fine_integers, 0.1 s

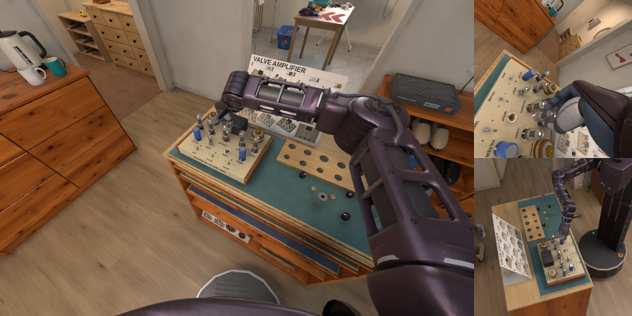R 586 74 217, 14 -17 -98, 76 65 0, 11, tips 13 25 105, 20 49 106, 5 50 106, -9 36 47, -18 35 42. Base. Head 5 52. Camera 126 6 615, 61 5 -79, 8 -100 0
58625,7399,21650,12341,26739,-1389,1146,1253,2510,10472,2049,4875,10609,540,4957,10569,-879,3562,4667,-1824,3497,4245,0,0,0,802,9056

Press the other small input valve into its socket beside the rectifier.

58744,8412,16621,12487,26698,-1409,0,1452,4109,9972,1872,4139,10332,442,4257,10269,-852,3548,4677,-1766,3417,4314,0,-8,-3,798,9056
